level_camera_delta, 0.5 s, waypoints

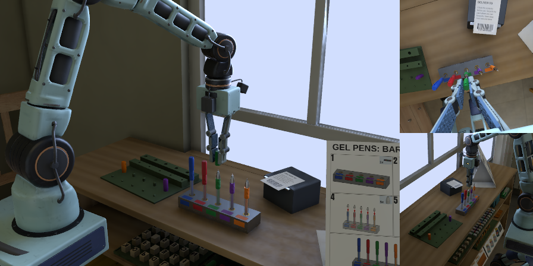R 42 462 1102, 0 100 0, 80 0 -60, 13. Camera 644, 0 34 94, 100 1 0

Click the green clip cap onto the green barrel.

R501508500500500499487
